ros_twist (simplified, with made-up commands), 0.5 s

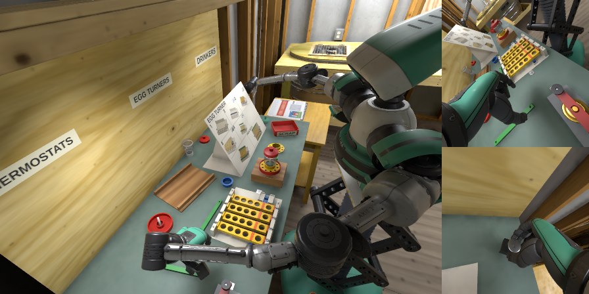R 537 -681 62, 13 16 -98, 67 -75 -3, 29, tips 15 24 124, 21 68 126, 4 68 125, -12 61 122, -28 63 109. L 546 339 114, 0 1 -100, 34 94 1, 46, tips 15 -5 124, 15 -88 125, 6 -44 74, -10 -40 66, -22 -39 59. Base. Camera 397 648 754, 16 -79 -60, -99 -15 -7

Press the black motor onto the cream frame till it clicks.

right_twist: {linear: {x: -0.082, y: 0.008, z: 0.161}, angular: {x: 0.24, y: 0.26, z: -0.48}}
right_gripper: {position: 0.014}
right_thumb: {thumb_x: 0.000, thumb_y: 0.000, thumb_z: 0.000}
right_index: {index_x: 0.000, index_y: 0.000, index_z: 0.000}
right_middle: {middle_x: 0.000, middle_y: 0.000, middle_z: 0.000}
right_ring: {ring_x: 0.000, ring_y: 0.000, ring_z: 0.000}
right_little: {little_x: 0.000, little_y: 0.000, little_z: 0.000}
left_twist: {linear: {x: 0.000, y: 0.000, z: 0.000}, angular: {x: 0.00, y: 0.00, z: 0.00}}
left_gripper: {position: 0.046}
left_thumb: {thumb_x: 0.000, thumb_y: 0.000, thumb_z: 0.000}
left_index: {index_x: 0.000, index_y: 0.000, index_z: 0.000}
left_middle: {middle_x: 0.000, middle_y: 0.000, middle_z: 0.000}
left_ring: {ring_x: 0.000, ring_y: 0.000, ring_z: 0.000}
left_little: {little_x: 0.000, little_y: 0.000, little_z: 0.000}
cmd_vel: {linear: {x: 0.000, y: 0.000}, angular: {z: 0.000}}
